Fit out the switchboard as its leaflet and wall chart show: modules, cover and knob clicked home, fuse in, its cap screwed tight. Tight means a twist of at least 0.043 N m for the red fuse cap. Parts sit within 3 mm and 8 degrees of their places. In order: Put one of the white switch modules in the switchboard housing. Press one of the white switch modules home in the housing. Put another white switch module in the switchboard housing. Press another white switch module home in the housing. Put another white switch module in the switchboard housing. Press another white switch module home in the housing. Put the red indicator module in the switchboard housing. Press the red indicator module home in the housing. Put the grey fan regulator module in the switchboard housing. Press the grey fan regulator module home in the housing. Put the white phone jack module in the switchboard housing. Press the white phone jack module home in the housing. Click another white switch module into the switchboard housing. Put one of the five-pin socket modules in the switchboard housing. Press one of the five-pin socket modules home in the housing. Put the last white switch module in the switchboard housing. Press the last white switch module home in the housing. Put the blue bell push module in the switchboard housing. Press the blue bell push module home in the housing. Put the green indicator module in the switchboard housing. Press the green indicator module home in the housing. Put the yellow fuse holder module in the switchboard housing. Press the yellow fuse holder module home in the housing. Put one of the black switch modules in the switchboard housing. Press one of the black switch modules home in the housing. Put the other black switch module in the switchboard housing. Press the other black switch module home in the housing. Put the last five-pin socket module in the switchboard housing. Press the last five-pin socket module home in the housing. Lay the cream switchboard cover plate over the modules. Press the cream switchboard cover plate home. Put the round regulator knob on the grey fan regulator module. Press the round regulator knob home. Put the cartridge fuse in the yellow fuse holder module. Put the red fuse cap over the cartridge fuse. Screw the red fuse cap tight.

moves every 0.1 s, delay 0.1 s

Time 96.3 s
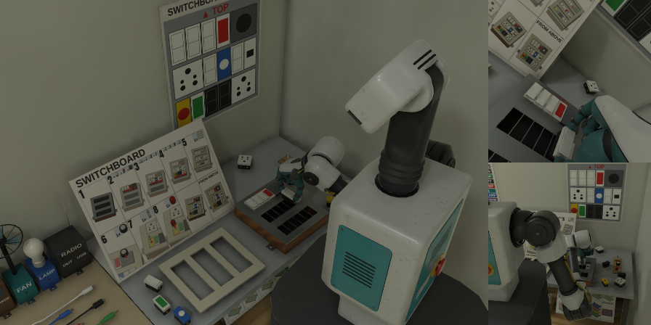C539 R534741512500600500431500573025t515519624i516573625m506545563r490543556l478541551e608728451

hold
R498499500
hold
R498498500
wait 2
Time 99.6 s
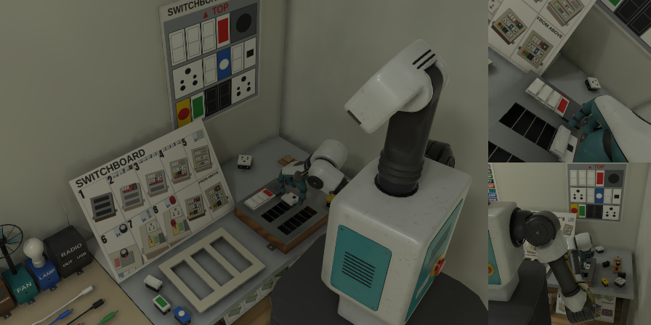C539 R538743510499600499432500573036t515512624i515581625m506544568r490541560l479539555e613726451

R509511490m500500505r500500502l500500502
R501513497m500500504r500500502l500500502
R500514498i501498500r500500502
R500512499i501495500r500500502l500500502
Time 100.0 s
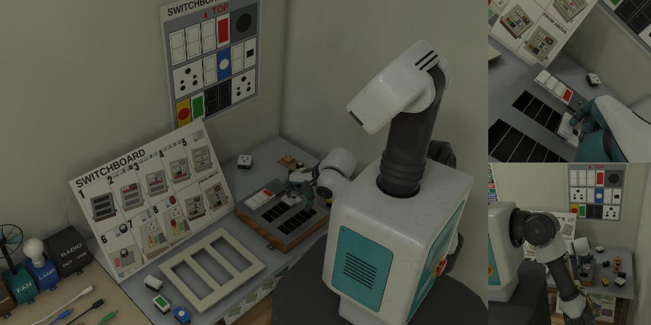C539 R541746507498600502432498573038t516512624i514585625m506544574r490541563l479539558e619725444

Rr500500502
Ri501495501
R500507499r500499501
Ri502495501r500499501
R500503499t499503500i501496500
R500497500t500509499i502490499m500500498r500500499l500500498
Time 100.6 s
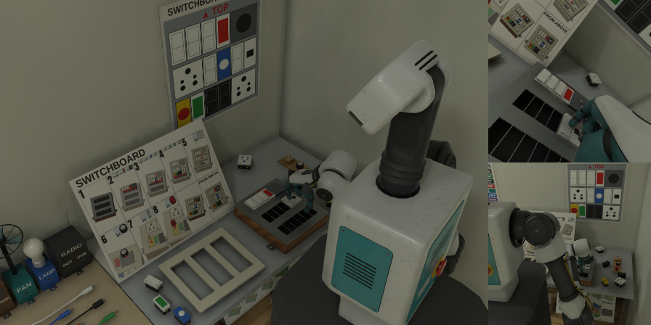C539 R541746507498600502432497573036t516512624i514583625m506544574r490540566l478539560e619725444

R496490505498498498500t501517498i502482498m500500497r500500497l501500497
R491484513499496499500t500498500i500501500m500500501r500500501l501500500
R485485522500493500500l500500502
R480491530501491501500r500500502l500500502
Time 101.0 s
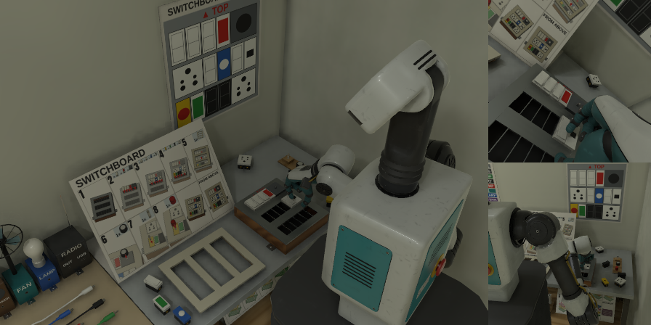C539 R540743509499600501430499572020t516523623i516571624m507544572r490540564l479539558e619724450

R475496538501488501500
R472498543501487502500
R470498548501485502500
R468499550502485503500
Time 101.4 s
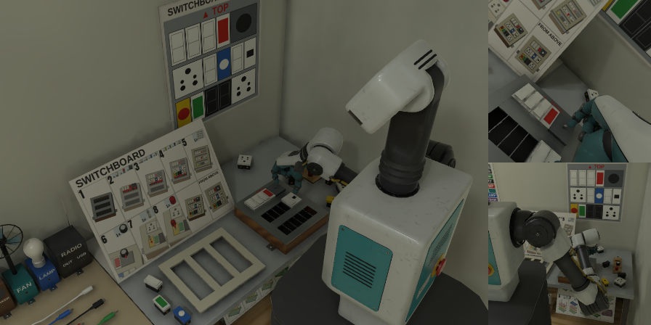C539 R531741523498600501420498560034t515513624i515581625m506544574r490540566l479539560e614721466

R467498552502484503500
R467499553502484503500
R468498552502484503500
R469498550502485503500
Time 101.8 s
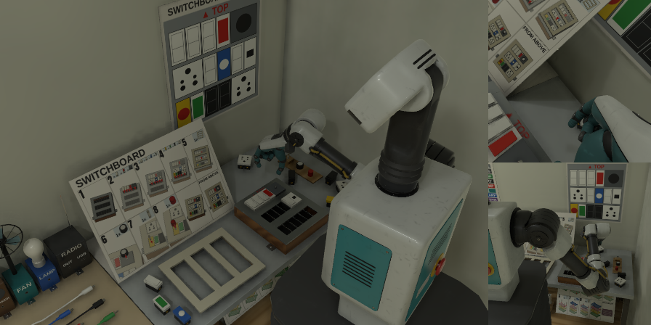C539 R517741547494600502408494539034t515513624i515581625m506544574r490540566l479539560e592715483

R472498545502486502500
R475498540502487502500
R479502532501489502500
R484509524501492502500
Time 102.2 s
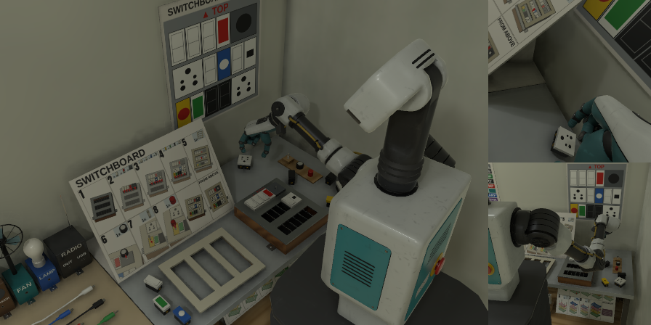C539 R508741563491600501403491523034t515513624i515581625m506544574r490540566l479539560e576706492

R488516516501495501500
R494518507501497500500
R498515501
R500508498
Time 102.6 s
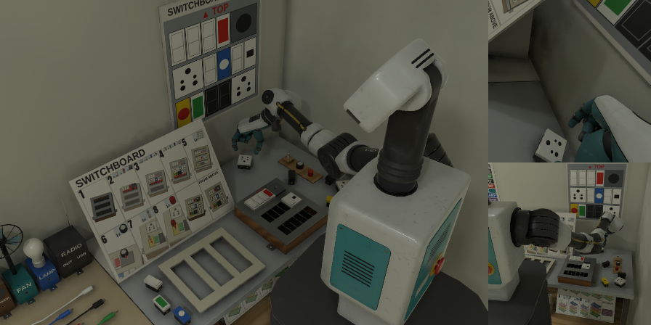C539 R503747571490599500402490515034t515513624i515581625m506544574r490540566l479539560e564695498

hold
hold
hold
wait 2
R502497497
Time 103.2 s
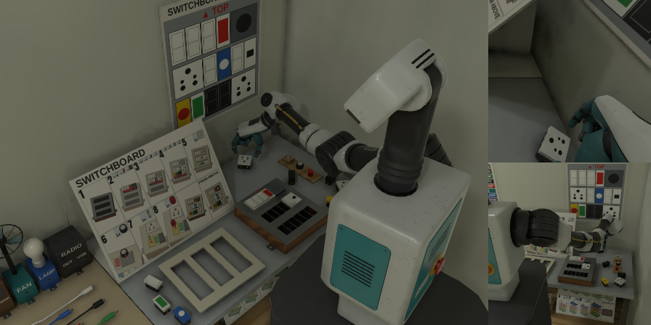C539 R502750571490599501402490514034t515513624i515581625m506544574r490540566l479539560e563694498

hold
hold
hold
R499501498
R498504497
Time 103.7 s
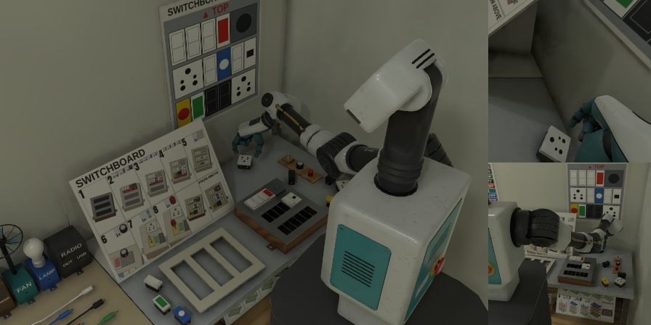C539 R503749571490599501402490514034t515513624i515581625m506544574r490540566l479539560e564695497

R499508497
R500510497501500500500
R501509498
R501507498t500506500i500494500
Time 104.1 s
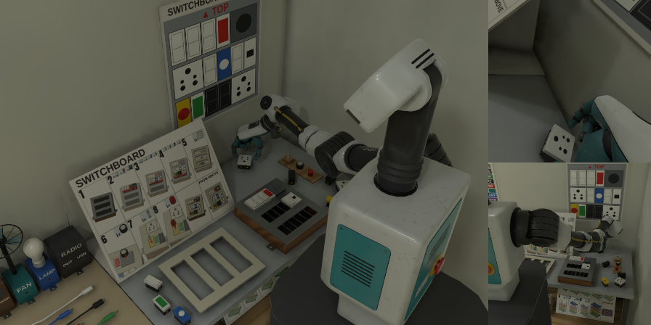C539 R502753571490599501402490514034t515513624i515581625m506544574r490540566l479539560e562694497

R500503499i500490500
R500501498i500495500
Rt500499500i500503500
Rt501517497i502485497m500500498r500500499l500500499
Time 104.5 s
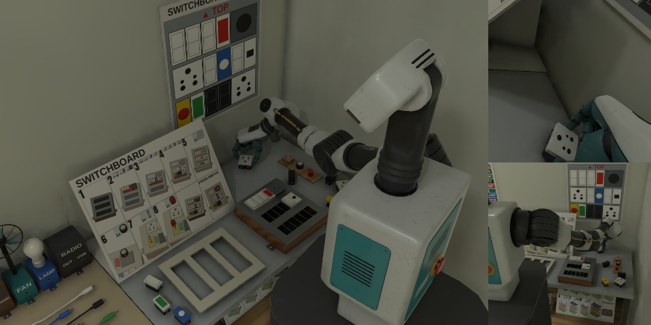C539 R502756571490599502402490514027t515517624i515575625m507544574r490540566l479539560e561693497

Rt503534490i504467489m500500497r500500497l500500497
Rt505545481i507456480m500500497l501500497
Rt505544482i507457481m500500497r500500497
Rt504544482i508457481m500500497r500500497l501501498
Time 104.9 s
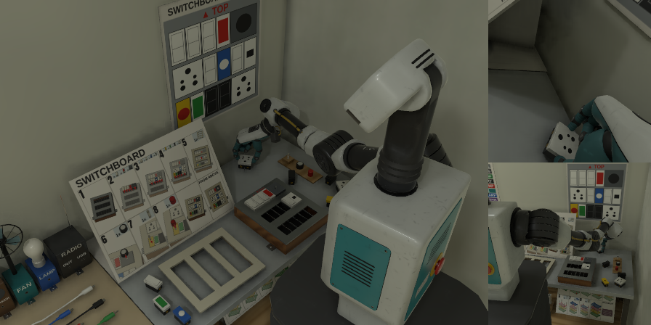C539 R502756571490599502402490514023t515521624i514573625m507544572r491540564l479539557e561693497

Rt503540484i507459483m500500497l500500498
R500492498t502534488i505464487m500500497r500500497l500500498
R500482498t502529491i504469490m500500497r500500497l500500498
R503469498500502500500t503525493i501473492m500500497l500501498
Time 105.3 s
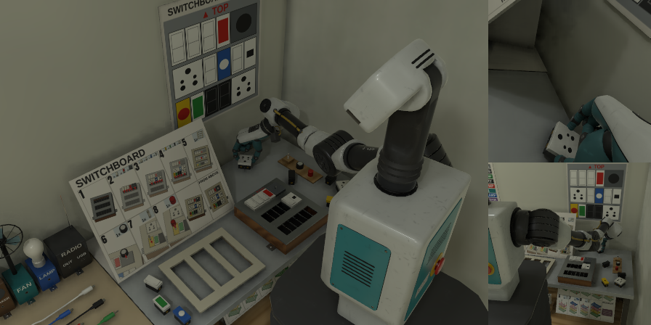C539 R502755571490599502402490514023t514521624i517574625m507544568r491540561l479539555e561693497

R506457499500505501500t505524494i499475493m500500497r499501498l500501498
R514454501500511500500t505522494i503477494m500500497r499501498l500501498
R522457504500519500500t503521495i503479495m500501498
R531470506500526500500t502520496i503480496r500501499l500501499
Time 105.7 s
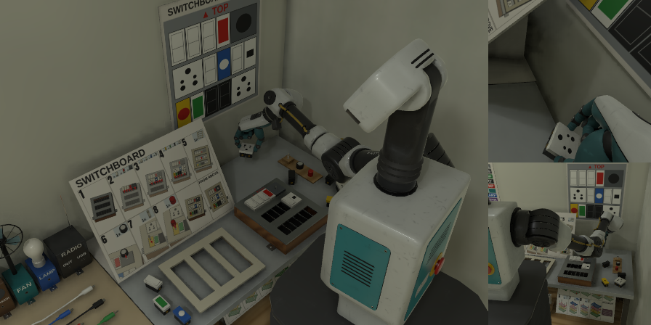C539 R505741571490599503403489521024t516520624i515573625m507544564r490540558l479541552e569699496

R536484507500531500500t501525493i503475493
R537494508500533500500t501529492i503472492r500502499
R536498508500533501500
R532498508500530501500i505473492
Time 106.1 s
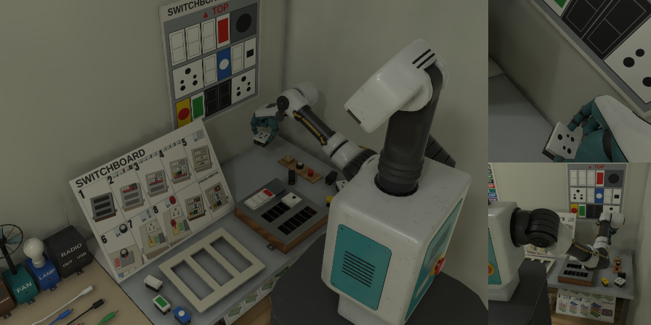C539 R518734575492599506419490557024t516520624i514573625m507545563r490542557l478542551e583706493

R526499506500524500500t502527492
R517498503500516500500t501526493i504474493
hold
R503498499t502528492i503473492
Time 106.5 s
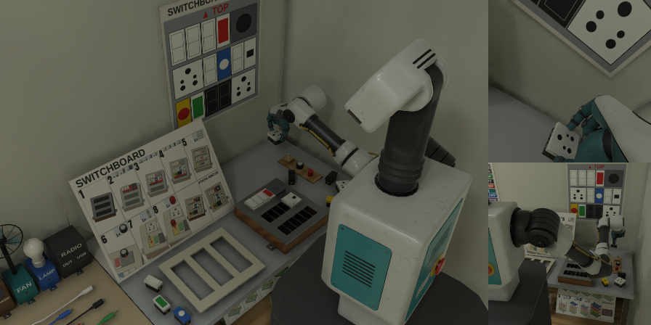C539 R529734578493599509444489582024t515520624i515573625m507545563r490543556l478542551e590709490

Rt502527493i504474493
Rt502525493i504476493
Rt502523494i504477494
Ri503478494 B499504501
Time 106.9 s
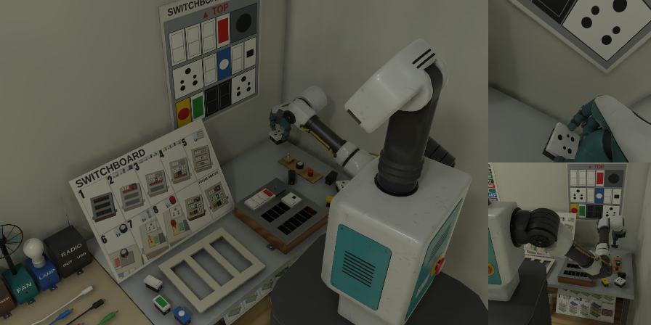C539 R530734578493599509444489582024t515520624i515573625m507545563r490543556l478542551e591709490

Ri503477494 B497511502
Rt502525494i503476494 B494520504
B491528505
B489535507
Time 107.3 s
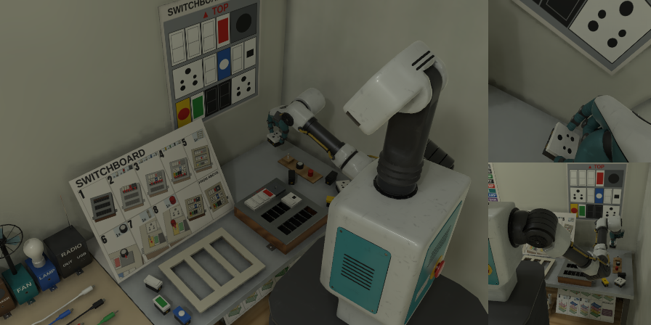C539 R527734574493599508443489582024t515520624i516573625m507545563r490543556l478542551e588709485

B488542508
R500498499t502523494i502477493 B486547509
B484552510
B483555511
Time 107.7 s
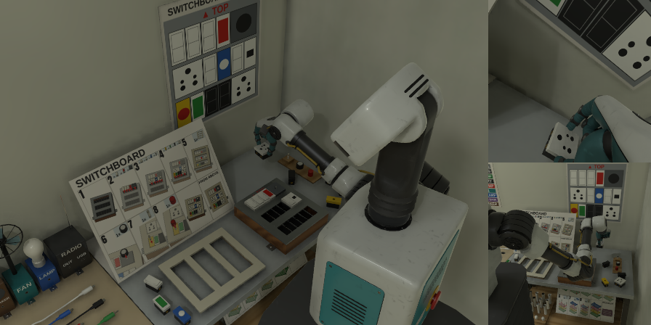C539 R513734552493599508441489580024t515520624i516573625m507545563r490543556l478542551e576709463

Rt502525494 B483557511
Rt502526493i503476493 B482559511
B482560512
B482558512
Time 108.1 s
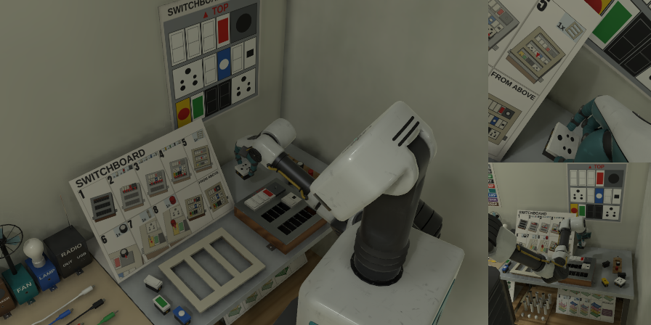C539 R500734530493599508439489578024t515520624i515573625m507545563r490543556l478542551e566709445

B483556511
B484554510
B486549509
B487544508
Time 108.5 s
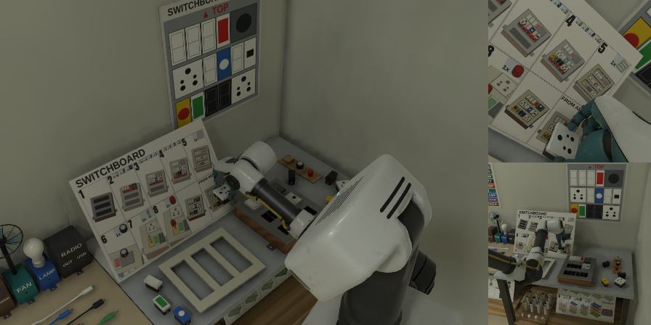C539 R486734503493599508436489576024t515520624i515573625m507545563r490543556l478542551e555709422

B488537507
B490531506
B493523505
B496515503
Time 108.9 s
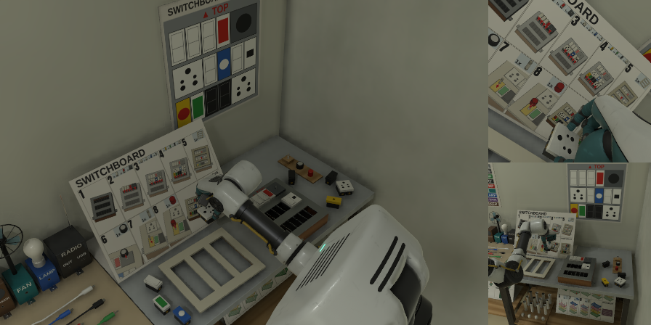C539 R476734485493599508435489575024t515520624i515573625m507545563r490543556l478542551e548709405

B498507502
hold
hold
hold
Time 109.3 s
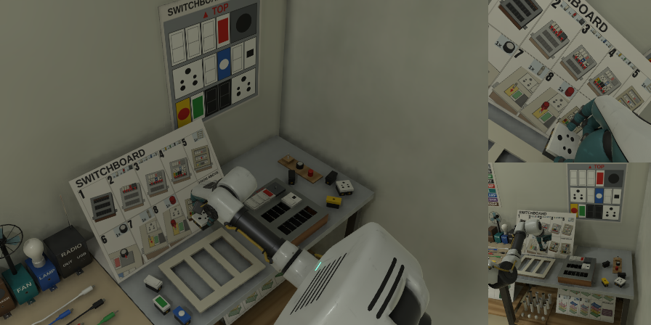C539 R474734481492599508434489574024t515520624i515573625m507545563r490543556l478542551e546709401

hold
R506496499500506500500
R515497504500514500500
R524498508500522500500
